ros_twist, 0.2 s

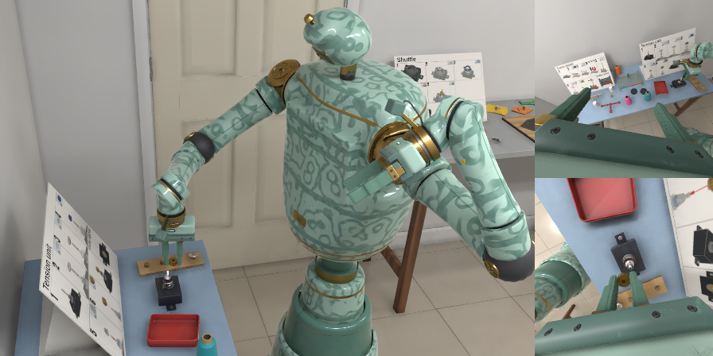R 474 -79 111, 0 0 -100, 91 -42 0, 21. L 321 393 539, 77 -26 -58, -53 -77 -36, 110. Base. Camera 923 1074 1075, -46 -73 -50, -86 50 5

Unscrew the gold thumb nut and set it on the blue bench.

right_twist: {linear: {x: -0.152, y: -0.012, z: -0.057}, angular: {x: 0.02, y: -0.01, z: -0.61}}
right_gripper: {position: 0.015}
left_twist: {linear: {x: 0.000, y: 0.000, z: 0.000}, angular: {x: 0.00, y: 0.00, z: 0.00}}
left_gripper: {position: 0.110}
cmd_vel: {linear: {x: 0.000, y: 0.000}, angular: {z: 0.00}}
